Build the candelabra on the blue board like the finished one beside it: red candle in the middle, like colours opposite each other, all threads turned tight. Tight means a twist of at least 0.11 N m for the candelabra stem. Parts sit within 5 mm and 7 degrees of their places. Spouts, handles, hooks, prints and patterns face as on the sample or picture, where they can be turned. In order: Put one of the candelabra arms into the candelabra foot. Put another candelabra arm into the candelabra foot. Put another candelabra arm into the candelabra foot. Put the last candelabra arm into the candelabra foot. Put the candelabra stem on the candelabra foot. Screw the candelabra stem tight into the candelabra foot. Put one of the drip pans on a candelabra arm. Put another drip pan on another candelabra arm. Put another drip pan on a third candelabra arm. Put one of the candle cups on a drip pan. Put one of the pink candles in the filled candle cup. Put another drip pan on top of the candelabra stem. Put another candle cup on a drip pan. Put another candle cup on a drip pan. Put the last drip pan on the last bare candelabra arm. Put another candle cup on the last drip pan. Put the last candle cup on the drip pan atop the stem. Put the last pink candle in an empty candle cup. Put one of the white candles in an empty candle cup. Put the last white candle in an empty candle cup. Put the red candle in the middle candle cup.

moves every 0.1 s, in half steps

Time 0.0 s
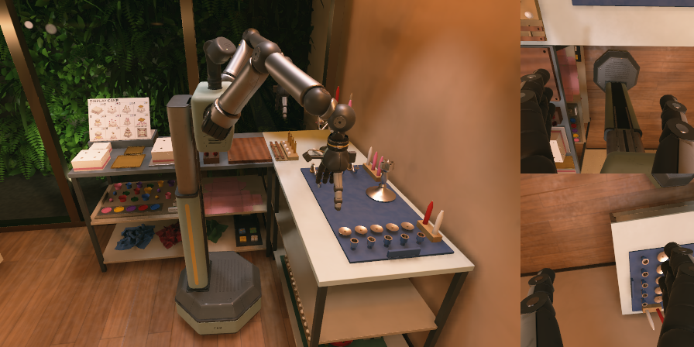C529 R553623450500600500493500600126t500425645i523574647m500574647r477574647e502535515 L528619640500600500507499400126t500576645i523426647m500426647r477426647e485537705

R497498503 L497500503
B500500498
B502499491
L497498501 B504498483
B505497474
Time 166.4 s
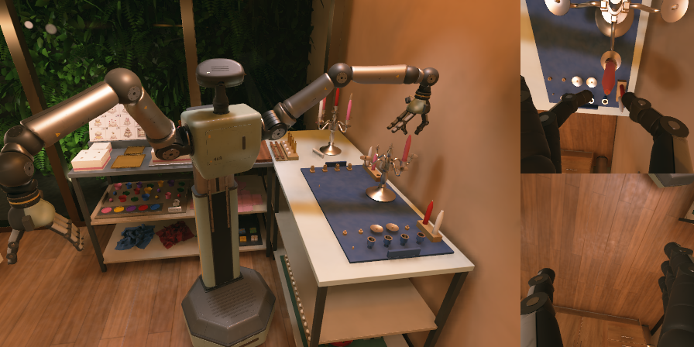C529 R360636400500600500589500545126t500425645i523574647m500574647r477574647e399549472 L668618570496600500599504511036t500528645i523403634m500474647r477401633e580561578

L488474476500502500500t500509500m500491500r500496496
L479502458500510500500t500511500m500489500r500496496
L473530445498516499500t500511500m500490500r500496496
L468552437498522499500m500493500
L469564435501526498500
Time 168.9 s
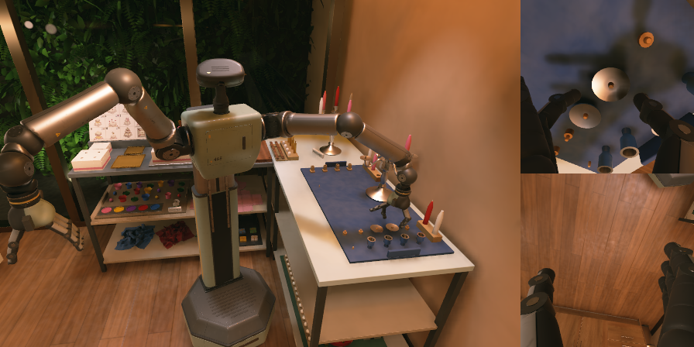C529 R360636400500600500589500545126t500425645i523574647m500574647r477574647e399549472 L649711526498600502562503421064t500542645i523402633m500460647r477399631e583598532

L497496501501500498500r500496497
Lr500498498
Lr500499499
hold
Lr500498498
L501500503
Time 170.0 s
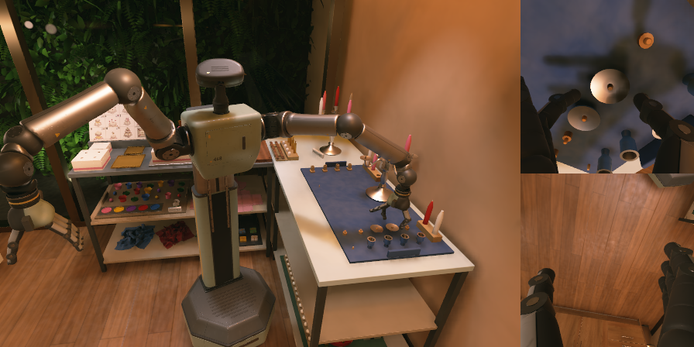C529 R360636400500600500589500545126t500425645i523574647m500574647r477574647e399549472 L649713526498600502562503421064t500542645i523402633m500460647r477399631e583599532

L502536501t500495500m500505500e508552496
L503528499500502500500t500492500e504544495
L500514500t500495500m500505500
Lt500495500m500505500
Lt500495500m500505500
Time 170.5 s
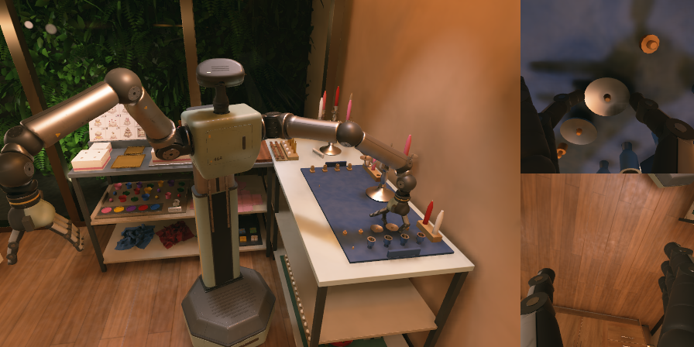C529 R360636400500600500589500545126t500425645i523574647m500574647r477574647e399549472 L649718526498600502561503421052t500536645i523402633m500466647r477400632e584607531

Lt500498500m500503500
Lt500497499i500498498m500504499r500500499
Li500499499r500502501
Lt500495499i500501500m500506499r500502502
Lm500505499
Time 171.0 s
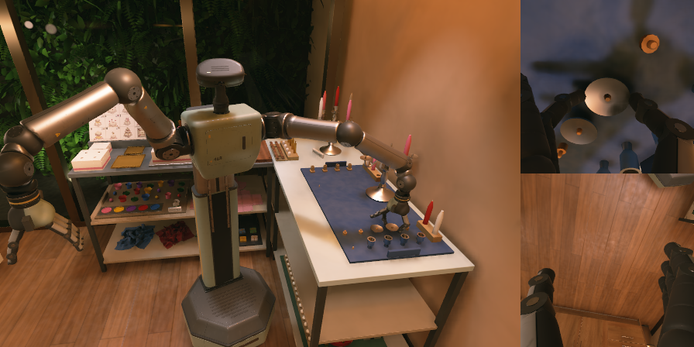C529 R360636400500600500589500545126t500425645i523574647m500574647r477574647e399549472 L649718526498600502561503421051t500535645i523406636m500467647r477405635e584607531

L497498501i500499499r500499499
hold
hold
hold
L497484503
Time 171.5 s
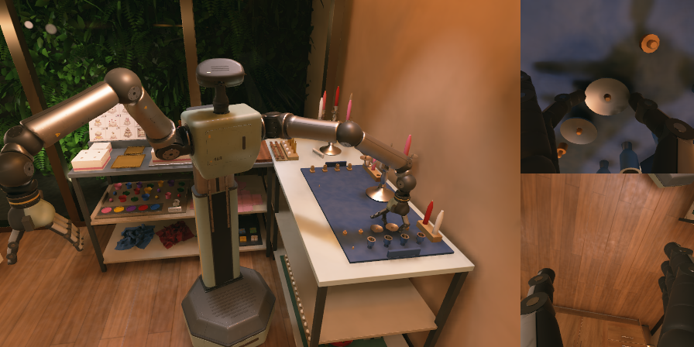C529 R360636400500600500589500545126t500425645i523574647m500574647r477574647e399549472 L649718526498600502561503421051t500535645i523407637m500467646r477407637e584607531

L493466502
L473454498500496500500
L452446497500490500500
L441434504500480500500
L441420516500468500500
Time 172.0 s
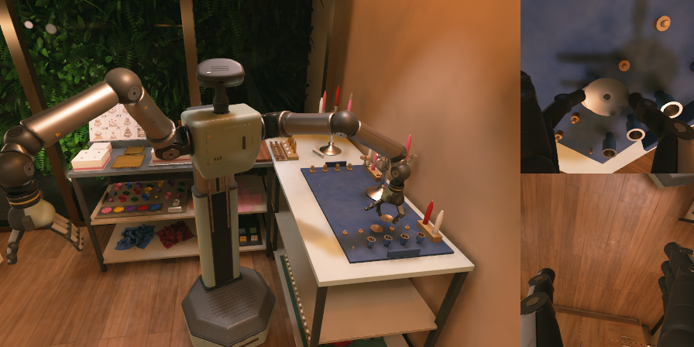C529 R360637400500600500589500545126t500425645i523574647m500574647r477574647e399549472 L639703526498600502570503428051t500535645i523407637m500467646r477407637e576594524

L451414533500464500500
L465416549499464502500
L480418561499462502500
L491422565501462503500
L499426570501464503500
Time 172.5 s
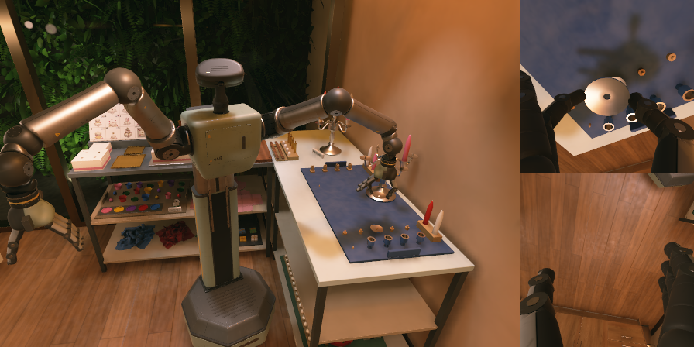C529 R360636400500600500589500545126t500425645i523574647m500574647r477574647e399549472 L633681540497600501590503457051t500535645i523407637m500467646r477407637e568575527

L506428575500464500500e503448550
L513432575500464500500
L518434577500462500500
L524438577499464502500
L528440579501464503500
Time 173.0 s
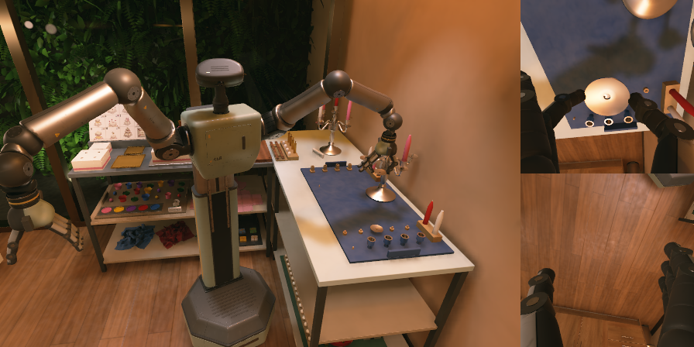C529 R360636400500600500589500545126t500425645i523574647m500574647r477574647e399549472 L638662561497600499600503491051t500535645i523407637m500467646r477407637e569562542

L530444580502464501500
L535446579500464500500
L539446579500462500500
L542450577500462500500
L546454577500464500500
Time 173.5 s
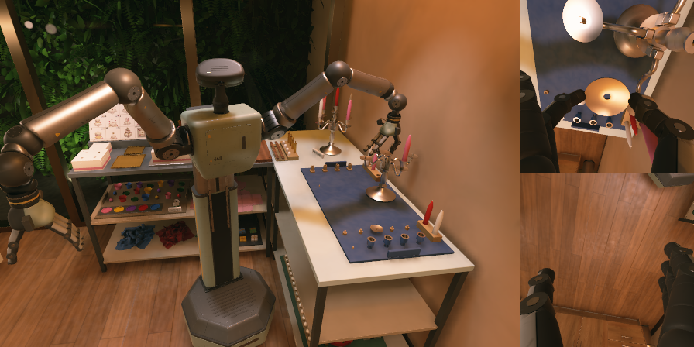C529 R360636400500600500589500545126t500425645i523574647m500574647r477574647e399549472 L649647582497600498596503527051t500535645i523407637m500467646r477407637e574557564

L553456575500466500500
L561464565502470501500
L564472556503474499500
L554484533501484498500
L538494512
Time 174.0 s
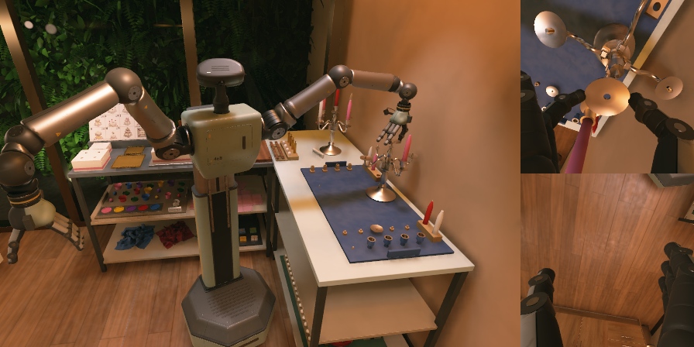C529 R361636400500600500589500545126t500425645i523574647m500574647r477574647e399549472 L665640596498600498588503548051t500535645i523407637m500467646r477407637e582564587

L518498503501498498500
hold
L496496500
hold
L497498503
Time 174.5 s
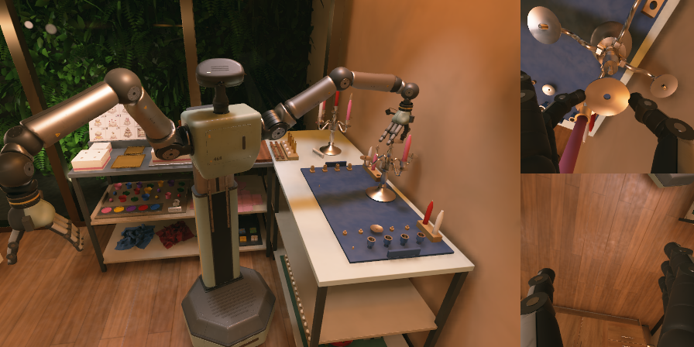C529 R360636400500600500589500545126t500425645i523574647m500574647r477574647e399549472 L667640596498600498587502548051t500535645i523407637m500467646r477407637e584567589

L493500514
L486500525498500499500
L486500525496500499500
L488500521496502499500
L490502515
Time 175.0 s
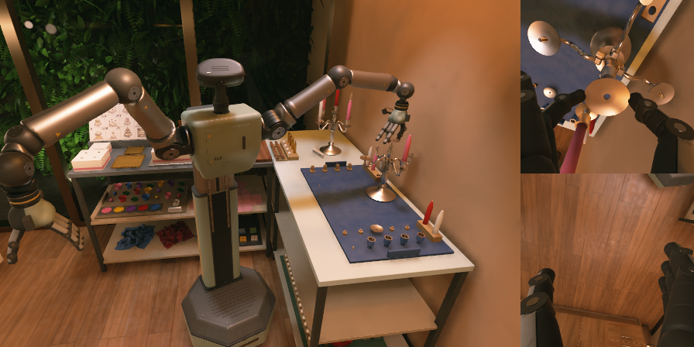C529 R360636400500600500589500545126t500425645i523574647m500574647r477574647e399549472 L665640602499600496588503548051t500535645i523407637m500467646r477407637e582566591

L493504508498500499500
L497508503
L497510501
L497512501
L497512503
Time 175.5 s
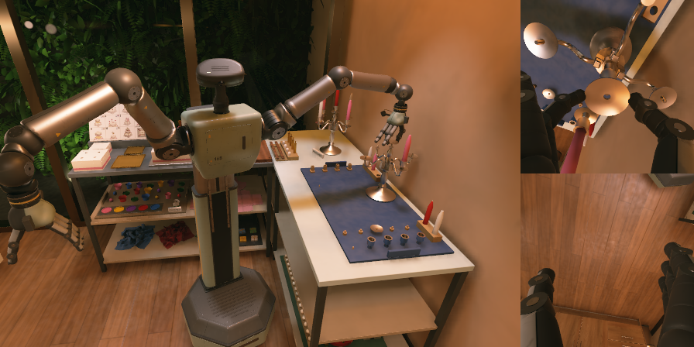C529 R360636400500600500589500545126t500425645i523574647m500574647r477574647e399549472 L664644602499600496588503548051t500535645i523407637m500467646r477407637e583566591

L497514503
L497516501
L497518501
L497516501
L496510500
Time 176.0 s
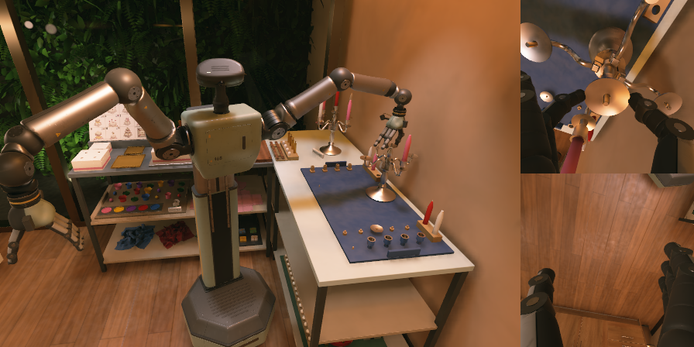C529 R360636400500600500589500545126t500425645i523574647m500574647r477574647e399549472 L664649602499600496588503548051t500535645i523407637m500466646r477407637e584567590

hold
hold
hold
L497498501500496500500t500498500i500498499m500503500r500498499
L497498501500494500500t500501500i500499500m500501500r500499500
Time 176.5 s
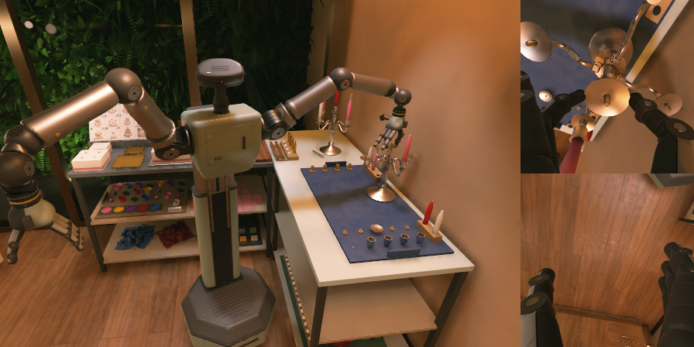C529 R360636400500600500589500545126t500425645i523574647m500574647r477574647e399549472 L664649602499600496587503549051t500535645i523407637m500466647r477406637e584567589

Lm500499500
Lt500501500
Lt500501500m500499500
L499494502t500502500m500499500
L499470502t500505500m500495500
L494446498t500498500i500489491m500502500r500490491
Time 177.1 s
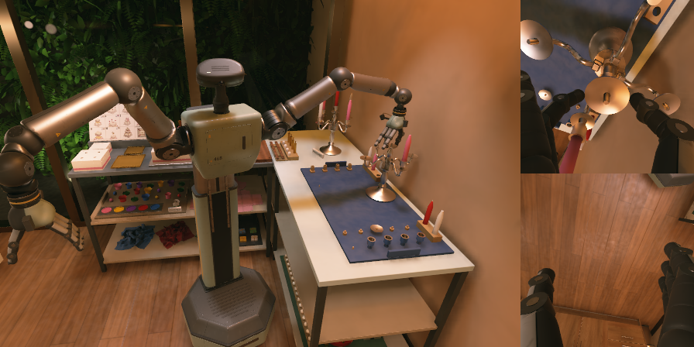C529 R360636400500600500589500545126t500425645i523574647m500574647r477574647e399549472 L665646602499600496587503550056t500538645i523408638m500464647r477408638e583567590

L472446483498496499500t500495500m500505500
L453460461498492499500t500495500m500505500
L448482434496482499500t500495500m500505500
L454502412495474496500i500500499m500505499r500496496
L464520403493470495500t500499500i500500499m500501500r500495496
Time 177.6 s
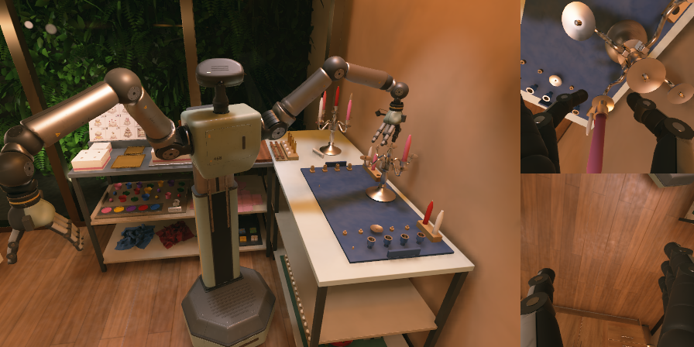C529 R360636400500600500589500545126t500425645i523574647m500574647r477574647e399549472 L655639588502600493580503561045t500533645i523398630m500470646r477402633e573554579

L472528402494468493500t500498500i500500499m500502500
L478534404494466493500t500499500i500498499m500500501r500497498
L482536406494466493500i500499500r500497497
L486538407494468493500
L488542406495468492500i500501501
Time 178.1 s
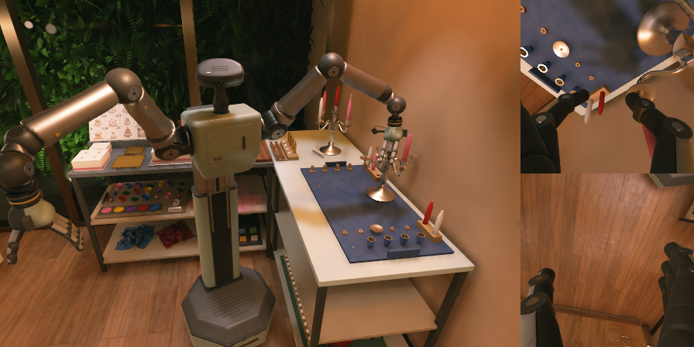C529 R360636400500600500589500545126t500425645i523574647m500574647r477574647e399549472 L649649561511599489557503582044t500532645i523397629m500470647r477398630e566550563

L492544407495468492500
L493546410496468492500
L497550411496468492500
L501552411497468490500
L505556412497468490500
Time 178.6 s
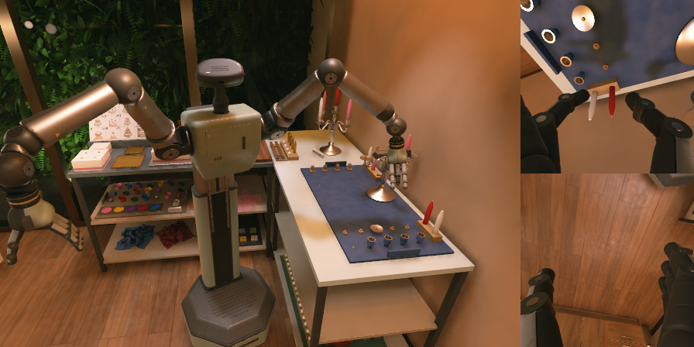C529 R360636400500600500589500545126t500425645i523574647m500574647r477574647e399549472 L648663535522597491529503596044t500532645i523397629m500470647r477397629e564553548

L508556415497468490500e499548423
L512560415500466489500e496566402
L517562419500468489500e493580399
L522566425500468489500e499590412
L530572432500468489500e509590437
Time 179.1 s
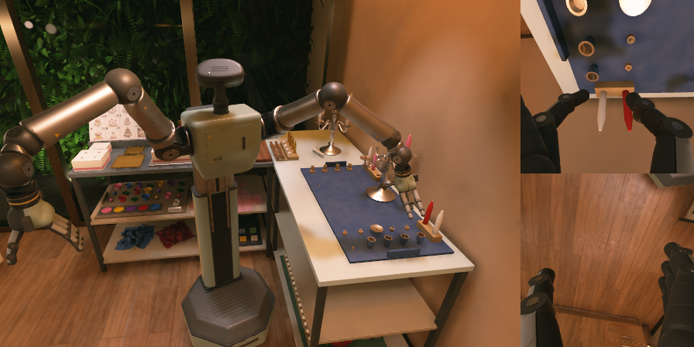C529 R360637400500600500589500545126t500425645i523574647m500574647r477574647e399549472 L652681512532595499498502600044t500532645i523397629m500470647r477397629e563572525

L540576444500468489500e525590460
L550580459501468492500
L558574483501474492500
L559566501500480494500
L548546514500488496500
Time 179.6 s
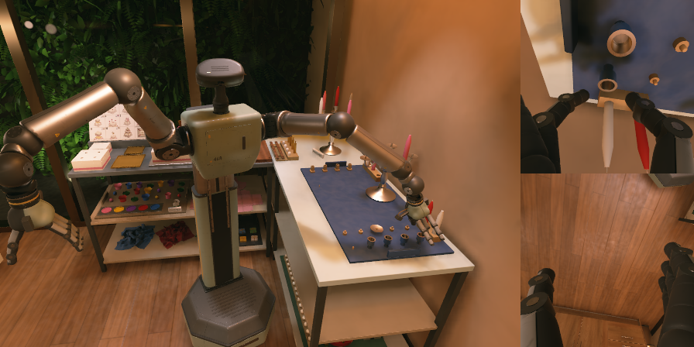C529 R360637400500600500589500545126t500425645i523574647m500574647r477574647e399549472 L665703502537592509472502596044t500532645i523397629m500470647r477397629e573597521

L532526518
L515510512
hold
hold
hold
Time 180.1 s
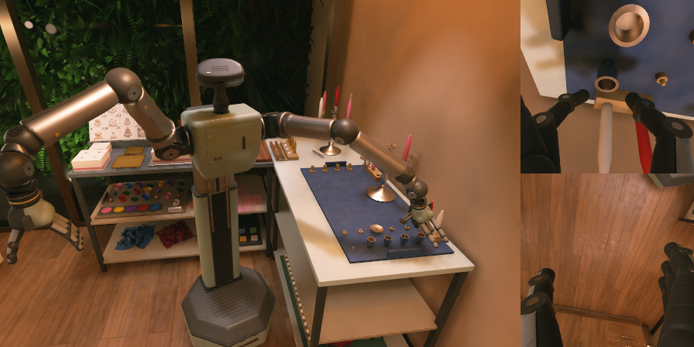C529 R360636400500600500589500545126t500425645i523574647m500574647r477574647e399549472 L670706504538592510470502595044t500532645i523397629m500470647r477397629e577602523

L500512500
L503526499
L503532499
L500528500t500498500m500503500
L499524502t500494500m500506500
